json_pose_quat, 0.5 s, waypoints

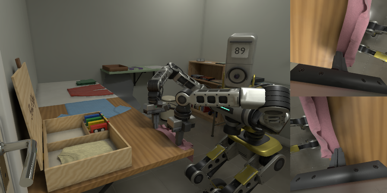R 482 -75 15, -1 10 -99, 100 8 0, 1. L 460 112 14, 1 -10 -99, -100 -8 0, 0. Base. Camera 866 738 423, -36 -89 -27, -93 37 1
{"right": {"position": [0.482, -0.075, 0.015], "rotation": [0.039, -0.677, -0.734, -0.036], "gripper": 0.001}, "left": {"position": [0.460, 0.112, 0.014], "rotation": [0.034, 0.735, -0.676, 0.040], "gripper": 0.000}, "base": [0.000, 0.000, 0.000]}

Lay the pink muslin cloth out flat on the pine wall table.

{"right": {"position": [0.465, -0.077, 0.013], "rotation": [0.040, -0.676, -0.735, -0.034], "gripper": 0.005}, "left": {"position": [0.442, 0.110, 0.011], "rotation": [0.037, 0.735, -0.676, 0.037]}}
